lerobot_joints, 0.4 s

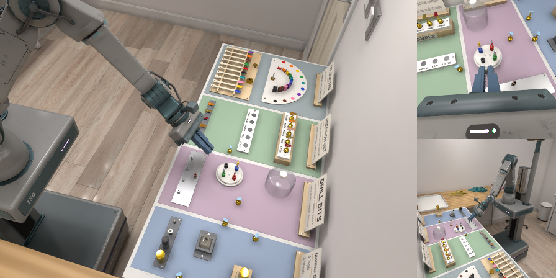R joints -43 35 -18 114 -104 22 -39, 629 182 87, 74 -16 -66, -21 -98 1, 4. Torso joints 484. Base. Camera 720 -396 877, -10 61 -79, 97 23 6
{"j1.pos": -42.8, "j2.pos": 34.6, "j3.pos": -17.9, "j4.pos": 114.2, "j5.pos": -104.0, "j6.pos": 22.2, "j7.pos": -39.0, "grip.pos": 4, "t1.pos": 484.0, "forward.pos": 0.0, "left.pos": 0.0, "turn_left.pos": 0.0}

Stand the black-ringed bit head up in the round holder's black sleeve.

{"j1.pos": -39.5, "j2.pos": 41.6, "j3.pos": -18.8, "j4.pos": 104.9, "j5.pos": -105.1, "j6.pos": 19.6, "j7.pos": -39.1, "grip.pos": 0, "t1.pos": 484.0, "forward.pos": 0.2, "left.pos": 0.0, "turn_left.pos": 0.0}
